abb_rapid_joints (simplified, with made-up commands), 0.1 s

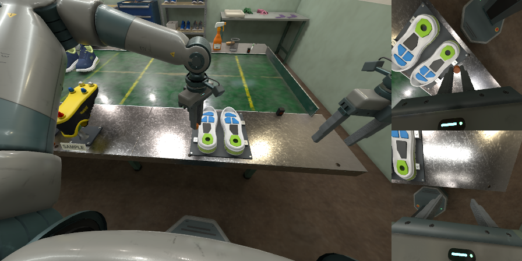R joints -44 110 58 125 -72 91 -129, 441 -393 206, 0 0 -100, 0 -100 0, 88. L joints 113 24 -106 116 -73 76 147, 497 60 154, 0 2 -100, -86 51 1, 21. Torso joints 709. Base. Head 8 49. Camera 132 9 545, 64 9 -76, 14 -99 0
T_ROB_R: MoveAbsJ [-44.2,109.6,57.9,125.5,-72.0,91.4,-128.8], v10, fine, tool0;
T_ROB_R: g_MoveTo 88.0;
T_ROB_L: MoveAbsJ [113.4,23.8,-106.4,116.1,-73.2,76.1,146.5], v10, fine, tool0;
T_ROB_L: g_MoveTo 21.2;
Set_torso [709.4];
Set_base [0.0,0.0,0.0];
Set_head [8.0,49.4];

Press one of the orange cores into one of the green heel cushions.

T_ROB_R: MoveAbsJ [-44.2,109.7,57.9,125.6,-72.0,91.3,-128.7], v10, fine, tool0;
T_ROB_L: MoveAbsJ [108.9,17.2,-107.5,113.0,-77.5,72.4,148.4], v400, fine, tool0;
T_ROB_L: g_MoveTo 10.5;
Set_base [-0.1,0.0,0.0];
Set_head [7.9,49.4];
